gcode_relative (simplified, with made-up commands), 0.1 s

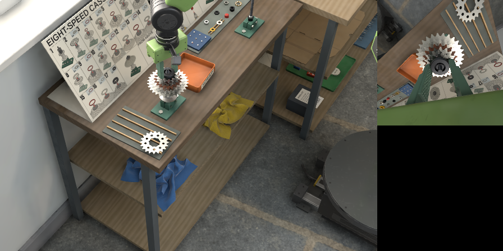R 855 -25 151, 0 0 -100, 87 49 0, 39. Base. Camera 931 1212 1427, -7 -63 -78, -99 10 1

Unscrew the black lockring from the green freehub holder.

G91 G1 X0.1 Y0.0 Z0.0 A0.1 B0.4 C8.5 S28.9
